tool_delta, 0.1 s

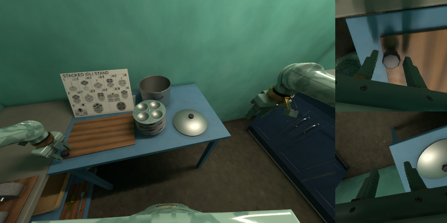R 394 383 332, 0 99 12, -99 1 -11, 50. L -550 584 244, 0 100 -1, 12 1 99, 50. Base. Head -2 47. Camera 624, 0 73 68, 100 0 0

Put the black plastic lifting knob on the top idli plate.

R500500500 L500500508500500500500 B500500500
